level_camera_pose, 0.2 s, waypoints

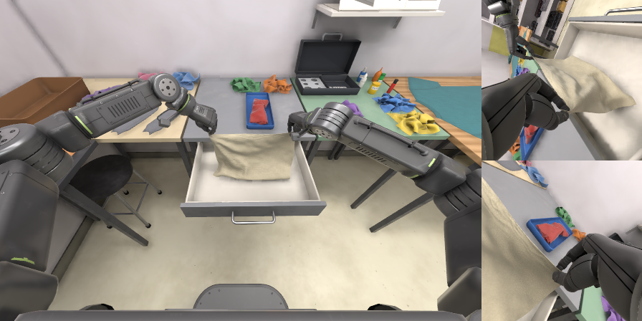R 179 391 469, 0 97 26, -26 -25 93, 0, tips 13 35 103, 15 44 104, 5 38 53, -9 36 47, -18 35 42. L -109 385 468, 0 94 34, -99 -5 13, 0, tips 10 -38 102, 15 -43 104, 5 -38 52, -9 -36 47, -18 -35 43. Base. Head 0 49. Camera 1269, 0 75 66, 100 0 0
R545598367500597526474475593000t500500500i500500500m500500500r500500500l500500500 L473596367500594534401495513000t500500500i500500500m500500500r500500500l500500500 B500500500 E500500

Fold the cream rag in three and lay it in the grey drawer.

R545602372500597526474475593000t501509496i502490496 L473601372500594534401495513000t504491497i501510496l501501501
